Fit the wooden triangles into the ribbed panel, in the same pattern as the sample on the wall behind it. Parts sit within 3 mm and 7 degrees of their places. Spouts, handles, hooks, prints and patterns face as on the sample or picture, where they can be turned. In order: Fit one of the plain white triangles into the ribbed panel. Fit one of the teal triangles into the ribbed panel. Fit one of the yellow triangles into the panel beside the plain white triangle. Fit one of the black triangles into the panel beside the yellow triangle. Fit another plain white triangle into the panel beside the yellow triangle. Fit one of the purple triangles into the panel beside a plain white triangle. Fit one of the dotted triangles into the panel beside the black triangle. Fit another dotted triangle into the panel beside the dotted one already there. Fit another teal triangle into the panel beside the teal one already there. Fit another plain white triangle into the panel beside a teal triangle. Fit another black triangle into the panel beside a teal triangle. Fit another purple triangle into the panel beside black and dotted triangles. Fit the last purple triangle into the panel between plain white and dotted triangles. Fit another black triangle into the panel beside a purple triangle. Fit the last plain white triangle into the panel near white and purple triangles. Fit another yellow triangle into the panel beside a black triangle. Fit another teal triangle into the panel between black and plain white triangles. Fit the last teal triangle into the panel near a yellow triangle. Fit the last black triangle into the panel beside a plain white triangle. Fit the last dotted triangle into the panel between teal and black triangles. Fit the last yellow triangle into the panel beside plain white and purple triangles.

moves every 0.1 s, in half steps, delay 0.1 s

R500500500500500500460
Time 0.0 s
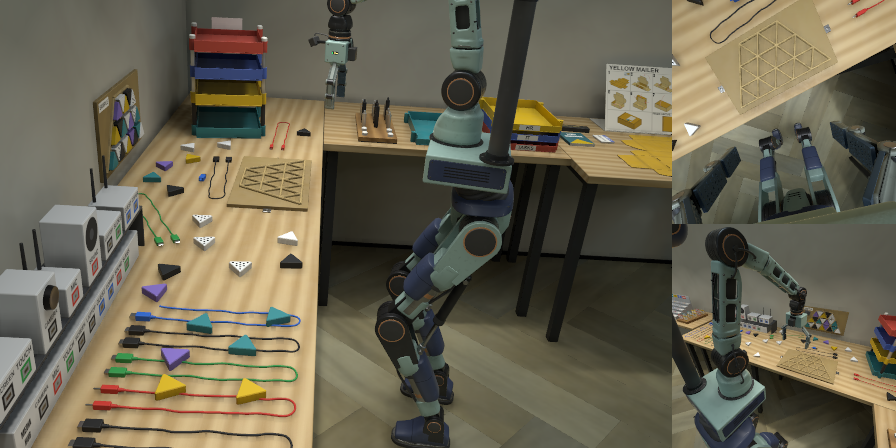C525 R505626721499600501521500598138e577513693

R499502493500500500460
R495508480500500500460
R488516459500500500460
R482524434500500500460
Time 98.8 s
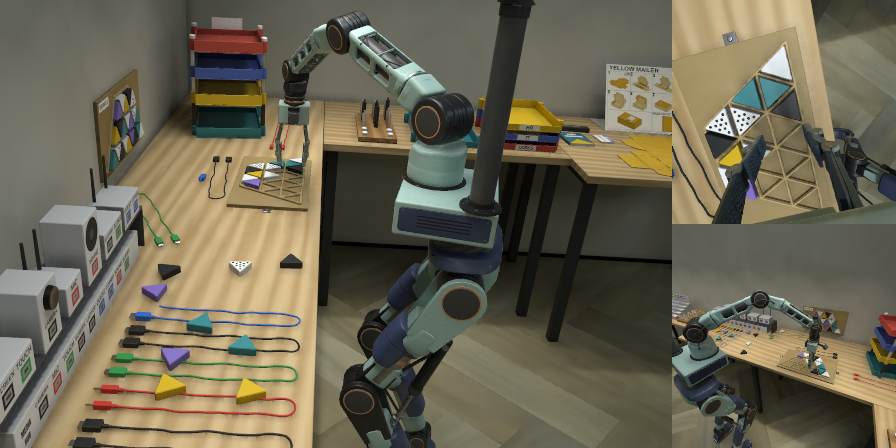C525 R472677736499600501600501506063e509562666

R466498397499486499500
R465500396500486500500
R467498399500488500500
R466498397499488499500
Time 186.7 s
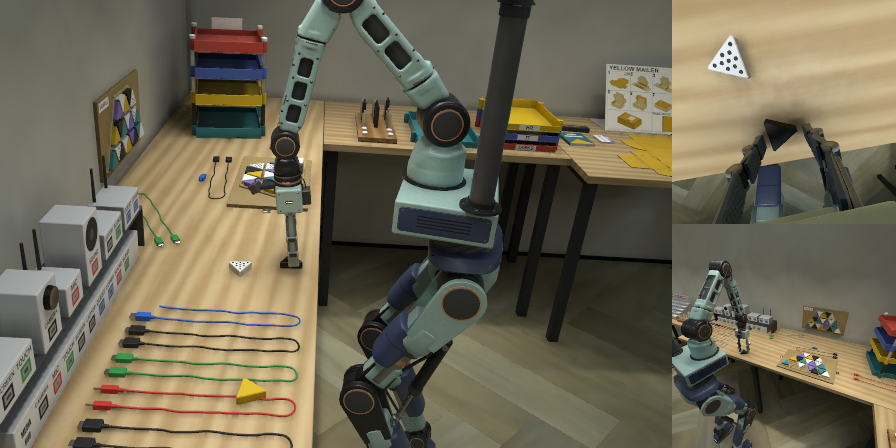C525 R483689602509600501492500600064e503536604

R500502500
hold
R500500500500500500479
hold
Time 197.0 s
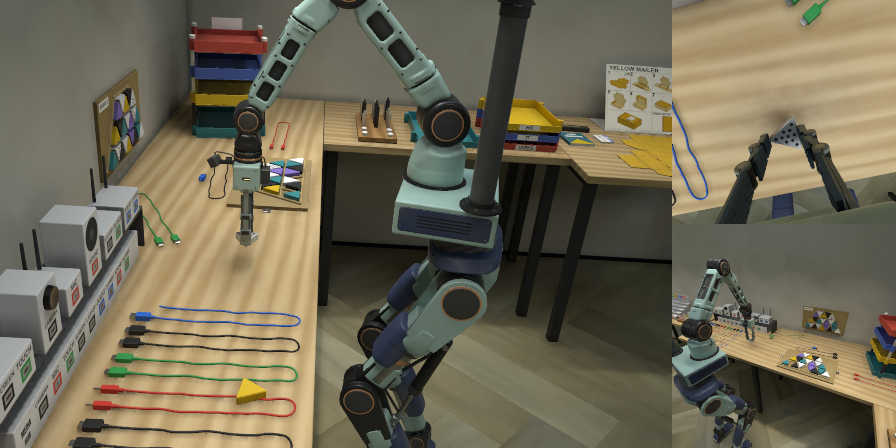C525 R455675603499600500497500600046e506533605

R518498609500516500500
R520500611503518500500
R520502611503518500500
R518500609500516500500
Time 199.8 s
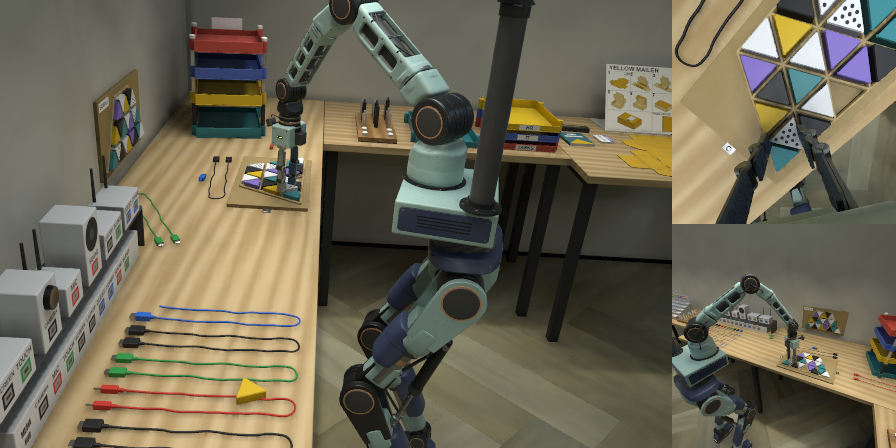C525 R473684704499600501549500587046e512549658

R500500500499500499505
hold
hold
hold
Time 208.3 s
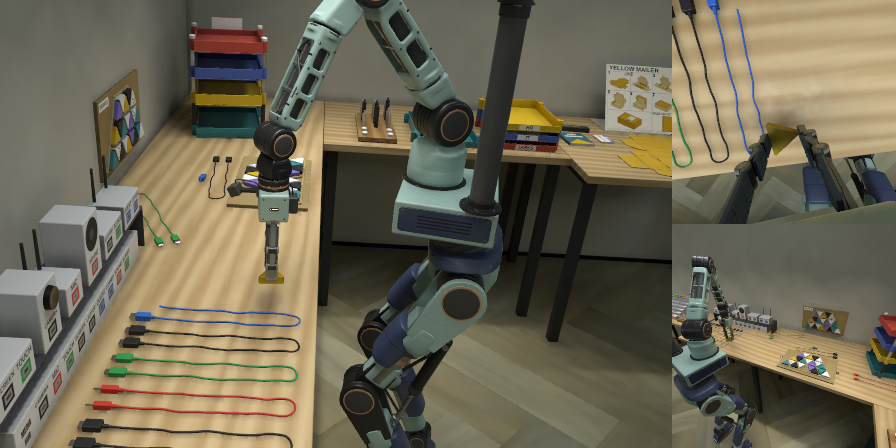C525 R473674561499600499488500599046e514530585

R504500609503510500500
R504500612501510499500
R504500612500512500500
R504500609500512500500
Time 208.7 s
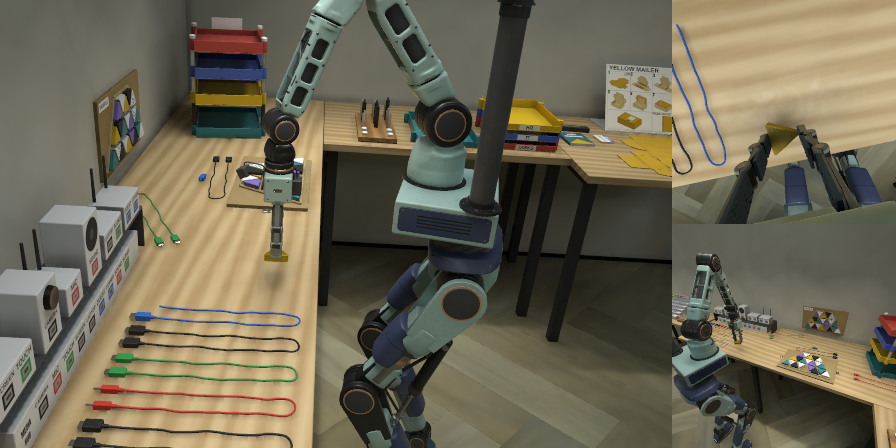C525 R475674589499600500498500600046e515527601

R503500610501512501500
R504500612501512499500
R504500609501512499500
R504500609503512500500
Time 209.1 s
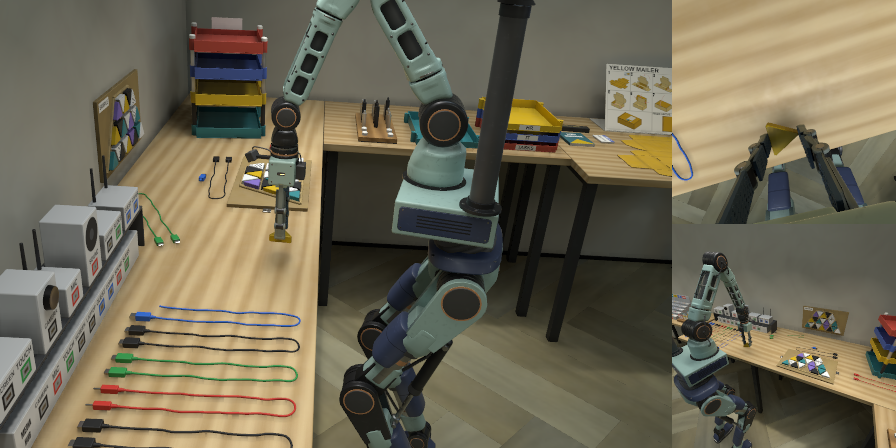C525 R475674610499600500506500600046e516526611

R504500612503512500500
R502500613500512500500
R503500610500510500500
R503500610501510501500
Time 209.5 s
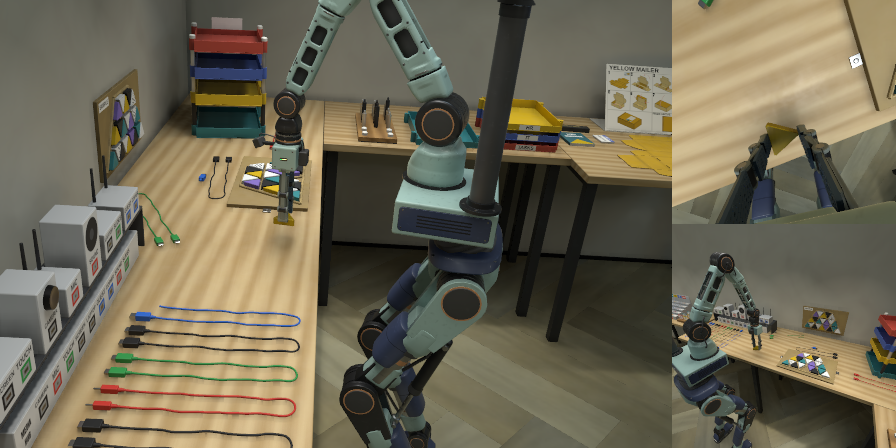C525 R476674638499600500516500599046e518527627

R503500610503512500500
R503500610501512499500
R503500610500512500500
R504500612501512501500
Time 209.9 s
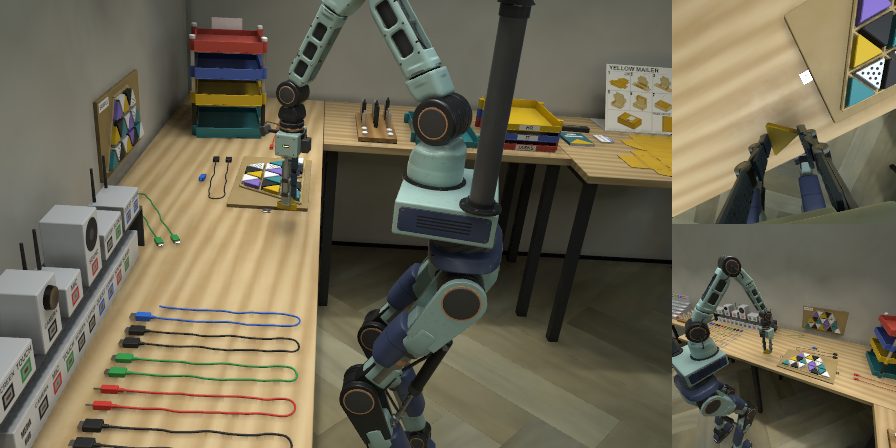C525 R477674663499600500525500597046e520530640

R503500610501512501500
R501500609503512500500
R501500612503512500500
R503500610501512501500
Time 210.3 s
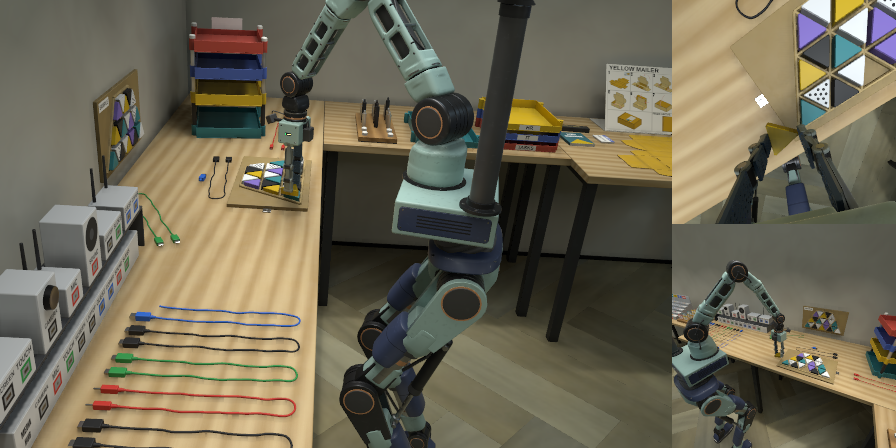C525 R478674685499600501532499595046e521534649

R504502615500512500500
R504502612500510500500
R503502610503510500500
R503502610503512500500
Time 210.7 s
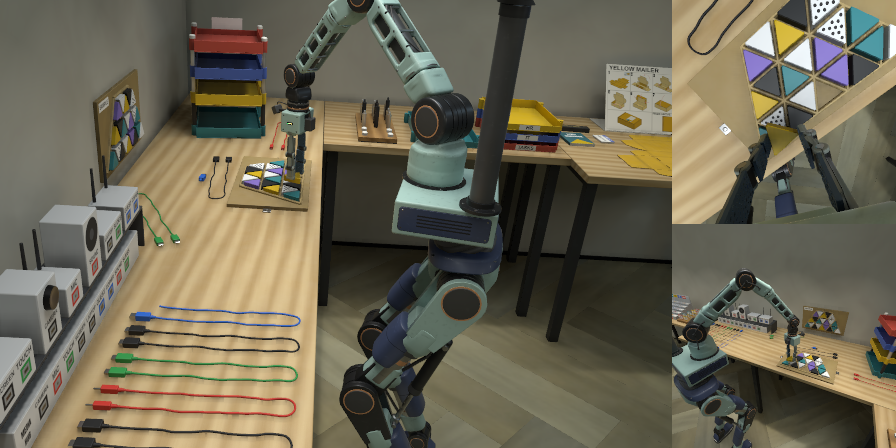C525 R479674710500600500540500592046e522543660

R501506603501512501500
R502514595501510501500
R502526567503508500500
R502536540
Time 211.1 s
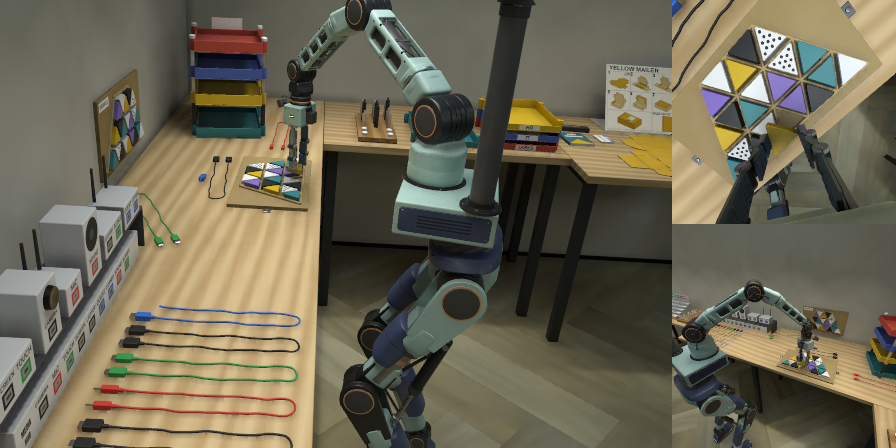C525 R480676732500600500548500588046e522555671

R500532517503502500500
R500522503
R499510499
R499504499
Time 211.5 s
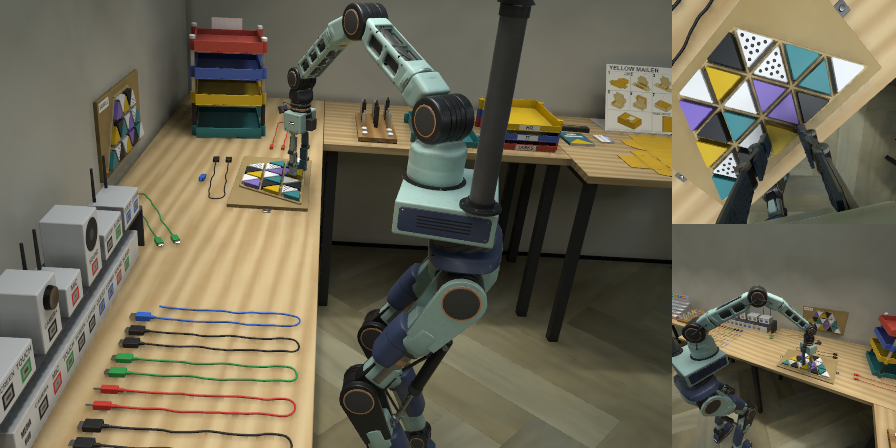C525 R480682735500600502549499587046e520561675

hold
hold
R500502500499500501500
R499504499
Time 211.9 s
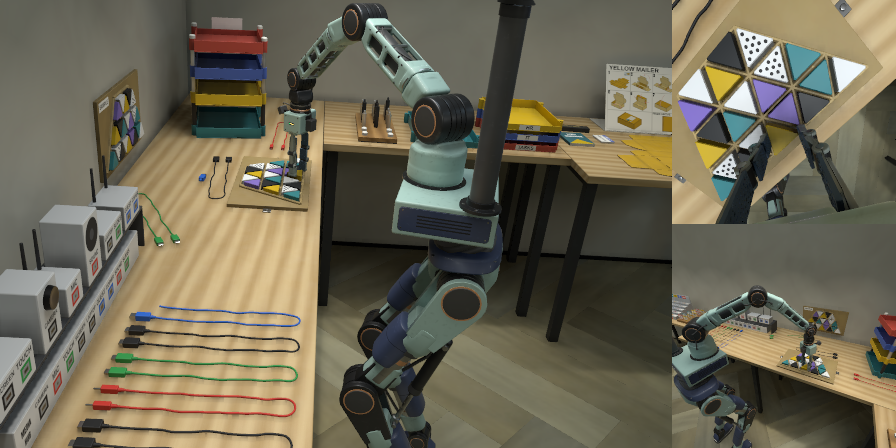C525 R480682735500600502549499587046e520562675

R500506497
R501506499
R500504500
R500502500500500500510
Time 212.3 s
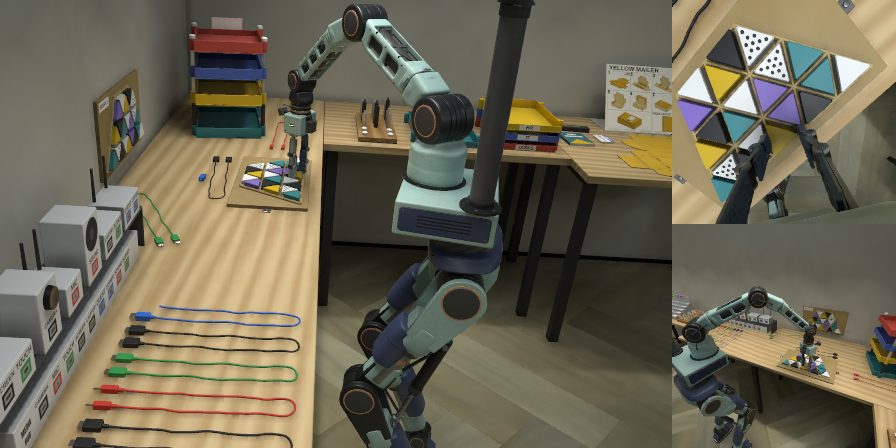C525 R480684735499600501549499587046e520562675

R500500500500500500505
hold
hold
hold
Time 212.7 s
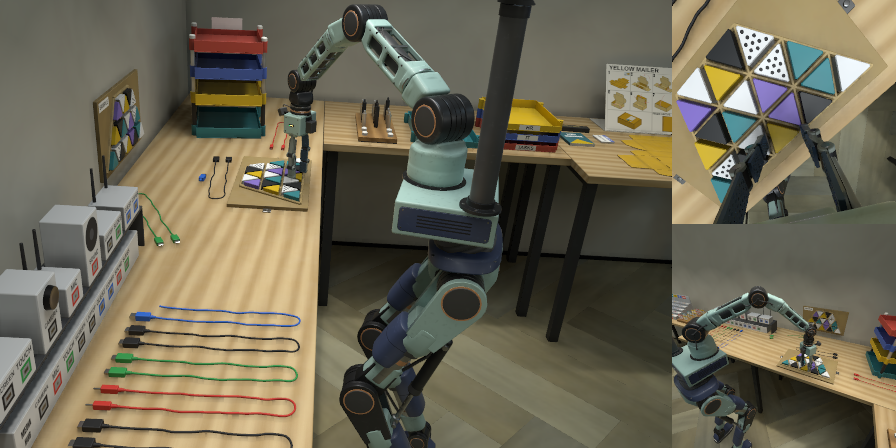C525 R480684734499600501549499587056e520562675

hold
hold
hold
hold
R500490500
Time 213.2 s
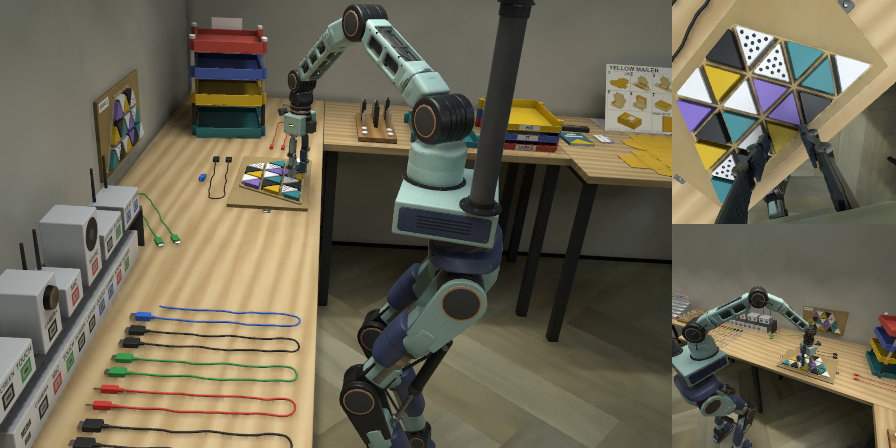C525 R480684735499600501549499587052e520562675

R500476500500500500540
R497452500500500500540
R493432498500500500540
R483416494499500501540
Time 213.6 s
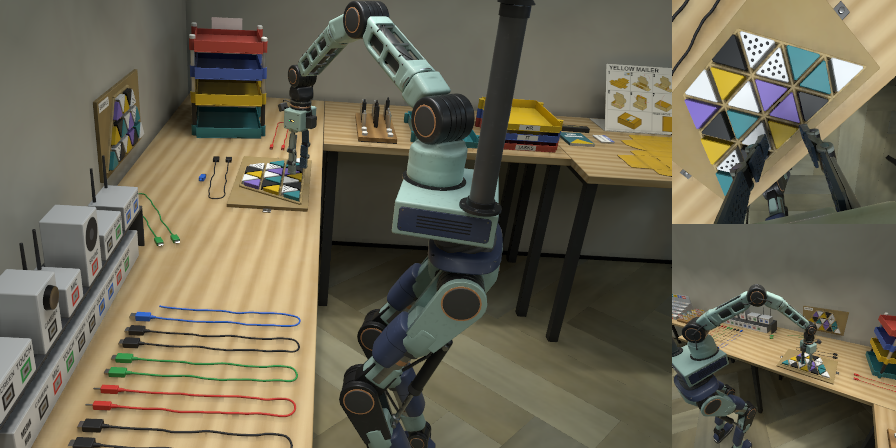C525 R479678735499600501549499587059e521559674

R473410489497500500540
R464418488499500499540
R459434486499500499539
R464452488
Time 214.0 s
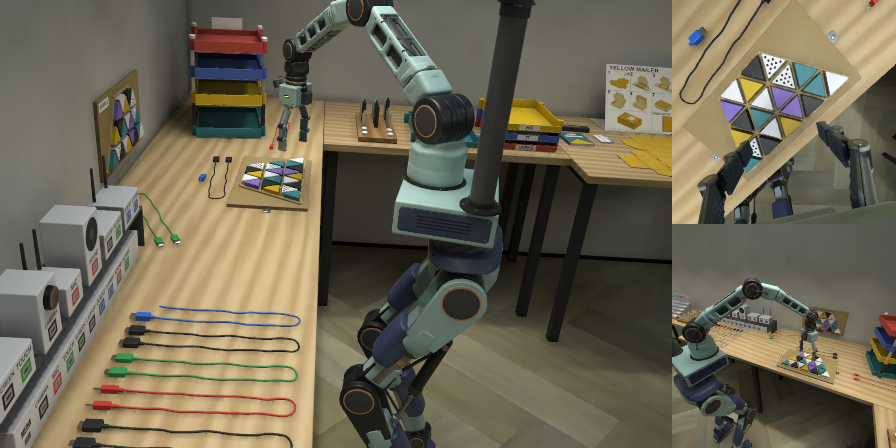C525 R473658732499600501549500587120e521551668

R469462491
R480474494
R487484495
hold
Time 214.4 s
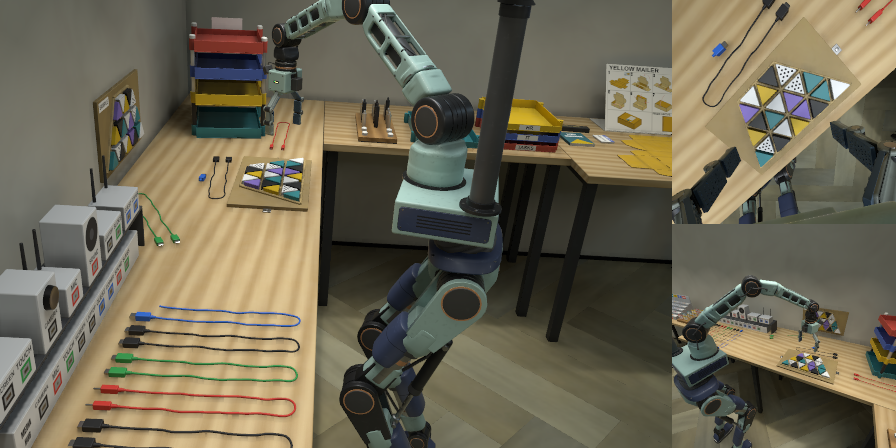C525 R467651730500600500549500587138e519550666

hold
hold
hold
hold
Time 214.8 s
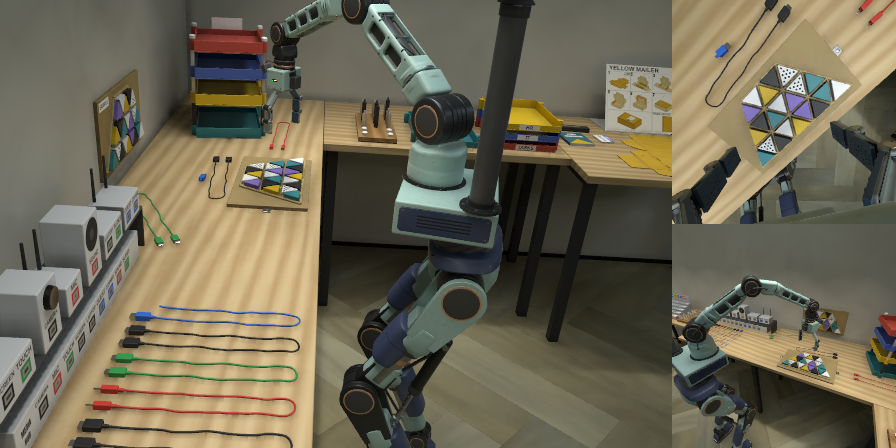C525 R467650730499600500549500587138e519550666

hold
hold
hold
hold
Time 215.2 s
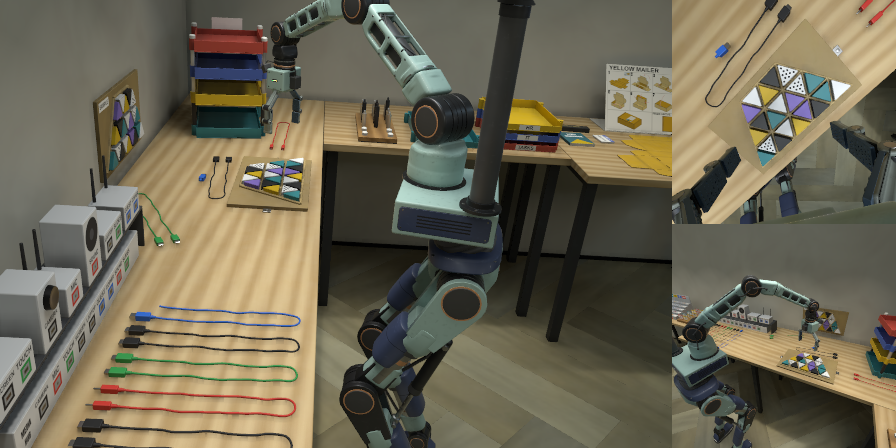C525 R467650730499600500549500587138e519550666

hold
hold
hold
hold
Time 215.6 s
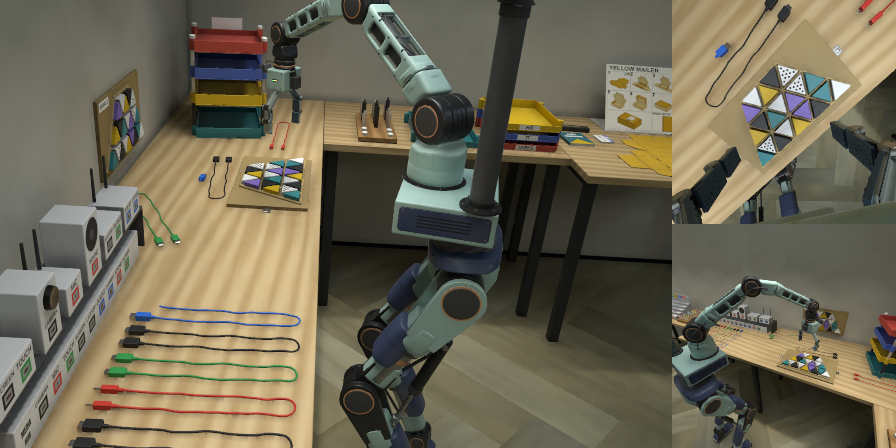C525 R467650730499600500549500587138e519550666

done
